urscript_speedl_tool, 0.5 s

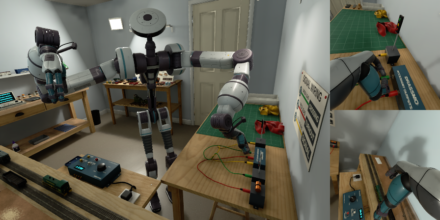R -445 162 716, 0 100 0, 32 0 -95, 119, tips 21 -14 152, 30 130 154, 6 130 155. L 408 588 816, 39 81 -44, -42 -27 -87, 0, tips 25 -43 133, 28 -70 136, 9 -55 79. Base. Camera 616, -3 35 94, 100 8 0

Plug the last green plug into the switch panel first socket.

speedl(in_tool([0.000, 0.000, 0.000, 0.00, 0.00, 0.00]), a=5) # right
rq_move(0) # right
set_thumb([0.000, 0.000, 0.000]) # right
set_index([0.000, 0.000, 0.000]) # right
set_middle([0.000, 0.000, 0.000]) # right
speedl(in_tool([0.009, 0.000, 0.006, 0.00, 0.00, 0.00]), a=5) # left
rq_move(255) # left
set_thumb([0.000, -0.003, -0.001]) # left
set_index([0.000, 0.000, 0.000]) # left
set_middle([0.000, 0.000, 0.000]) # left
set_base([0.000, 0.000, 0.000])
